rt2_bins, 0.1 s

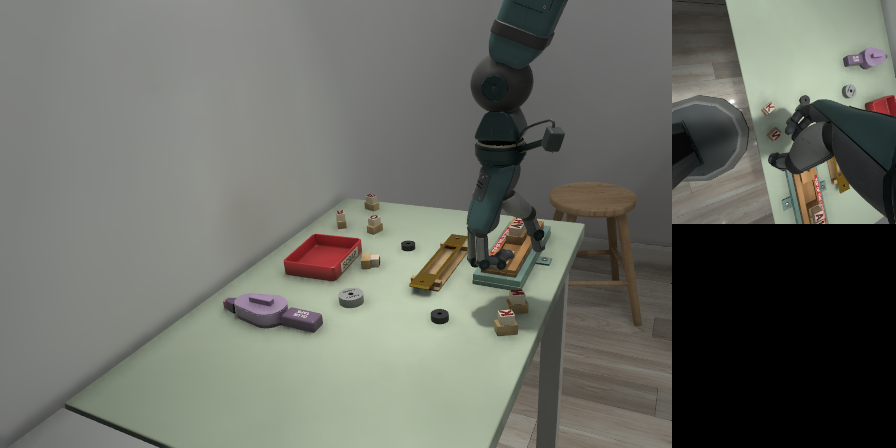R 336 -48 93, -54 -26 -80, 72 34 -60, 25, tips 15 31 125, 23 69 98, 5 73 104. Base. Camera 313 731 473, 33 -86 -39, -94 -32 -10

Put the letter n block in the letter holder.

0 128 128 123 128 128 128 189 128 128 128 128 128 128 128 128 128 128 128 128
